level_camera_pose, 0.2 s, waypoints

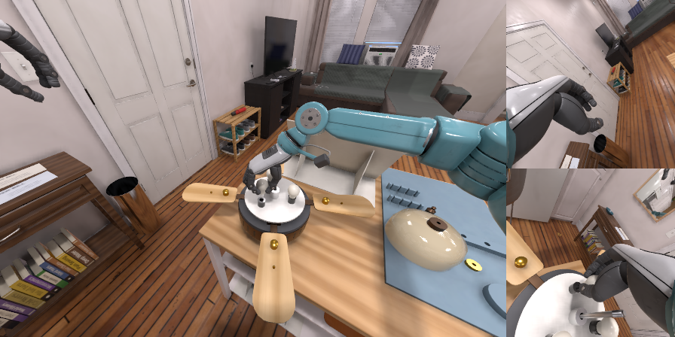R 26 343 329, -1 100 -2, -100 -1 -6, 16, tips 17 32 123, 21 60 123, 4 67 125. L -388 78 334, -1 94 34, 5 34 -94, 26, tips 15 -26 124, 21 -68 125, 5 -68 125. Base. Head 0 39. Camera 545, 0 63 78, 100 0 0
R507586332499600498400499494016t500500500i500500500m500500500 L403520333499594534505534406026t500500500i500500500m500500500 B500500500 E500500

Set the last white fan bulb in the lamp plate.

R507586332499600501400499494002t498500501i500502502m500496499 L403520333499594534504534406026i500499500m500501500 E496505
